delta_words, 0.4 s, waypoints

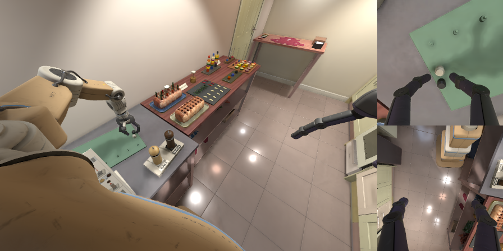R 325 239 148, 0 100 0, -87 0 50, 126, tips 0 -74 146, 0 74 147. L -355 620 492, -1 100 0, -96 -1 -30, 37, tips 0 27 146, 0 -27 147. Base. Head 30 48. Camera 678, 0 75 67, 100 0 0

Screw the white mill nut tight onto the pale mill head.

R right 0 L right 1 down 23 away 2 tipaway 1 tipright 1 open 1i500500500 B500500500
